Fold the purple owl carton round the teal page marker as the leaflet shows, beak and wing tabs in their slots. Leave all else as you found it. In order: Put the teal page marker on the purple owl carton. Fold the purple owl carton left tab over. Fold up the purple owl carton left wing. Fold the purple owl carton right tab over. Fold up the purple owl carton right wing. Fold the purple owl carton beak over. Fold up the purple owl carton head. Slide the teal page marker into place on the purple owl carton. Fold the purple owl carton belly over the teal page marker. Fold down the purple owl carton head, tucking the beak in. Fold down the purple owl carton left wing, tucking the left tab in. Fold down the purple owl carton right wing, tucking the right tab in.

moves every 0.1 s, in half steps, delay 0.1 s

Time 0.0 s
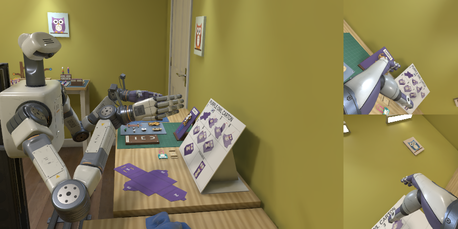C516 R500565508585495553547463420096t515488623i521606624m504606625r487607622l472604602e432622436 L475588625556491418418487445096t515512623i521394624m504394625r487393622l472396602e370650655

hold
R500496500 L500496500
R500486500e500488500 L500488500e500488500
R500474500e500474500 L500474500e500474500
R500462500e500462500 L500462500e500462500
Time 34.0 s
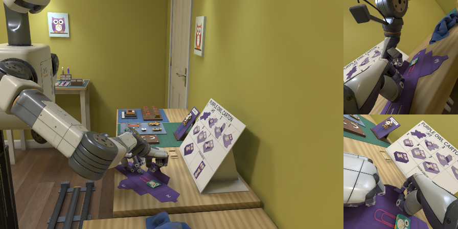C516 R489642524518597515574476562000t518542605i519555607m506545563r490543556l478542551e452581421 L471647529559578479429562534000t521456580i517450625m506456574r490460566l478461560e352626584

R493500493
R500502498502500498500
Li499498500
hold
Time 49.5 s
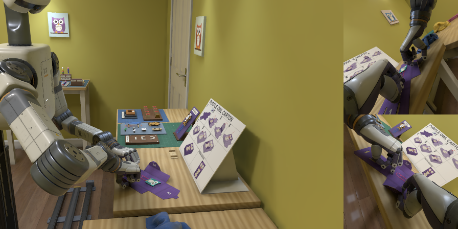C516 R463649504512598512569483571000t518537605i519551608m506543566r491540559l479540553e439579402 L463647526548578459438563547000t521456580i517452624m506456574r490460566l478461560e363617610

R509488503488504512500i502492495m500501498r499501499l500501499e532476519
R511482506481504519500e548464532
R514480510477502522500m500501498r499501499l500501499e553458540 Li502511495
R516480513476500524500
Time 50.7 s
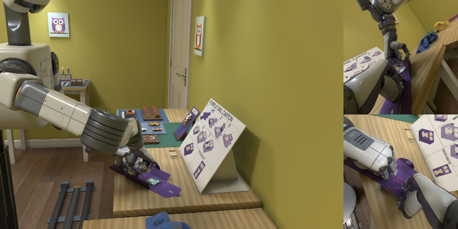C516 R469642510478595479567531567000t517536606i520549607m506545562r490542556l478542551e460564423 L463647526548578459438563547000t521456580i517453624m506456574r490460566l478461560e363617610

Li501509496
hold
hold
R499504496503500495500t500505498i501495496r500501499
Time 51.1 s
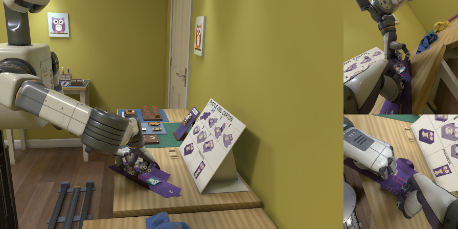C516 R469642510478595478567531567000t517536606i520549607m506545562r490542556l478542551e460564424 L463646526548578459438563547000t521457580i518454624m506456574r490460566l478461560e363617610

R494504491509500490500t500502499i500498498 Li501508497
R489506486514500487500t500499500i500501500r500499500
R487504486518502485500t500497501i499503501r500499500
R487502486517500483500t500494502i499504501
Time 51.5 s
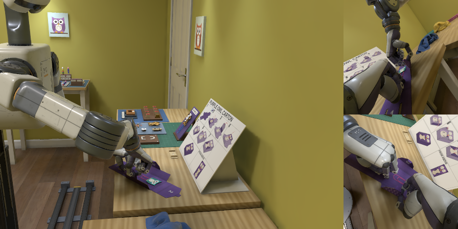C516 R468642508485598485569522569000t518535606i519549607m506545562r490542556l478542551e458565420 L463646526548578459438563547000t521456580i517454624m506456574r490460566l478461560e363617610

R487498486517500483500t498485500i497519500m500499504r500499502l500498502e473510458 Li501507497
R486494486516500485500t498485501i497519500r500499506l501497503
R488488488514500487500t499490499i498516499m500499508r500499505l501498506 L498514502
R493476493509500492500t501500500m500499507l500500504 L502504498i501508497
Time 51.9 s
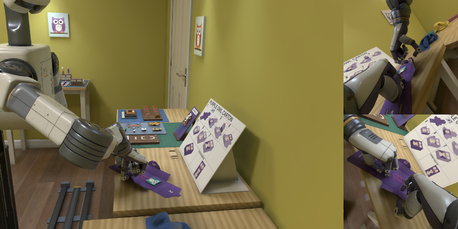C516 R465641506496600496571506570020t516521607i517567608m506544566r490540560l479539554e452568411 L463646526548578459438563547000t521456580i517454624m506456574r490460566l478461560e363617610

R500468498i500502500m500500506r500501504l500500503 L503494495
R506470497505500495500m500500504l500500502 L504484497i501506497
R507478491509500490500l501499502 L504476499i500503499
R506482485512500488500r500500502l500500502 L516464499505502505500i499498501
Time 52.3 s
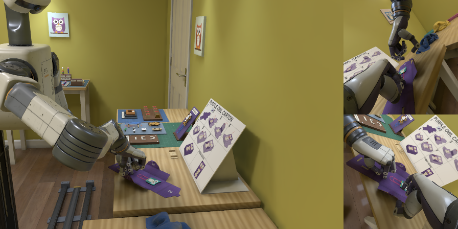C516 R466636505501600501571499571020t517522607i517571608m506543573r490541564l478539558e449567407 L464644526547579460437561548000t521457581i518458622m506456574r490460566l478461560e363617610

R509478482516500485500 L532454497512506510500i499495502
R513478480517500483500r500499501l500500501 L552442497517508517500i499495502
R513480480517500483500 L563440500522510523500i500498501
R511482482517500483500 L565440499524512522500i500498501
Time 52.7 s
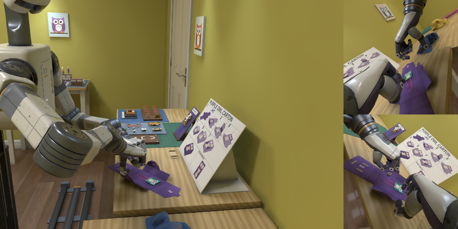C516 R468631501512599512570484570019t517523607i517571608m506543574r490541566l478539560e443567399 L471635526538586466434551555000t521456580i517453624m506456574r490460566l478461560e374615612

R509484484514500486500 L560444498522510521500
R506488489510500490500 L546454498517508517500
R505490491509500492500 L532468499512506512500
L516484501507504507500
